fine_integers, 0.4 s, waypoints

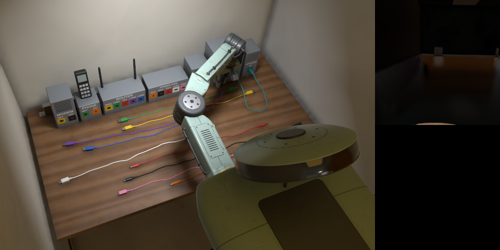R 856 -256 862, 20 1 -98, 1 -100 0, 22. Base. Camera -181 417 2123, 54 -28 -79, -39 -92 6
85634,-25632,86169,-31219,-219,-3110,2192,0,0,0

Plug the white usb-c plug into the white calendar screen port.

83472,-24216,89213,-31289,2210,-3139,2195,16,-5,0
